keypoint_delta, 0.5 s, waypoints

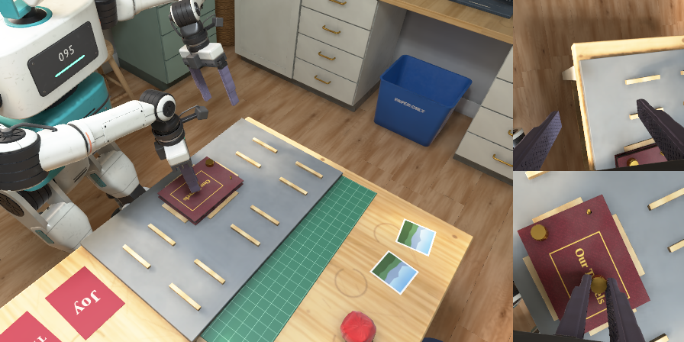R -137 801 702, 22 98 2, 29 -5 -95, 21. L -83 739 982, 32 94 -12, 75 -33 -58, 104. Base. Camera 880, 2 73 68, 100 -3 0

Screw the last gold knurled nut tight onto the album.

R606504547464503478449507517 L500500500500500500500500499 B500500500
